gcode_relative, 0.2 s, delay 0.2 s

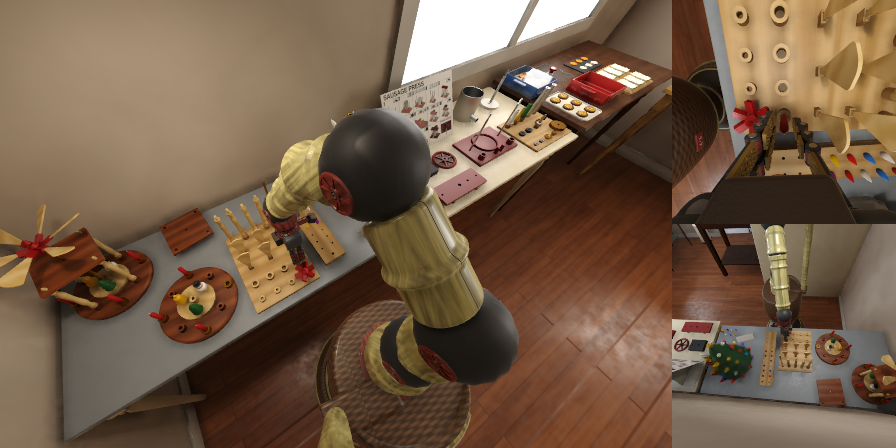R 441 151 816, 0 -1 -100, 98 18 0, 28. Base. Camera 40 166 1590, 50 -21 -84, -38 -92 0

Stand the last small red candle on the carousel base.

G91 G1 X0.0 Y0.0 Z0.0 A0.0 B0.0 C0.0 S0.0
